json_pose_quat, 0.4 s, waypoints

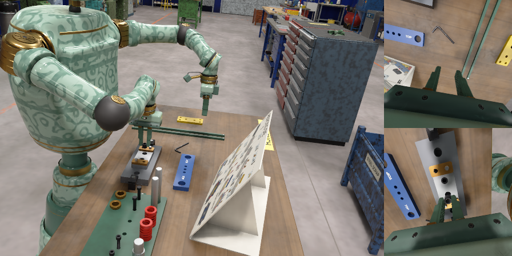R 293 31 90, 0 -1 -100, -97 -24 1, 17. L 441 269 165, 0 -1 -100, -23 97 -1, 35. Base. Camera 786 -957 663, -28 87 -42, 94 34 9
{"right": {"position": [0.293, 0.031, 0.090], "rotation": [0.006, 0.787, -0.617, 0.003], "gripper": 0.017}, "left": {"position": [0.441, 0.269, 0.165], "rotation": [0.001, -0.118, 0.993, -0.003], "gripper": 0.035}, "base": [0.000, 0.000, 0.000]}

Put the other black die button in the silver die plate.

{"right": {"position": [0.292, 0.035, 0.074], "rotation": [0.007, 0.787, -0.617, -0.002], "gripper": 0.000}, "left": {"position": [0.442, 0.268, 0.165], "rotation": [0.004, -0.119, 0.993, -0.001]}}
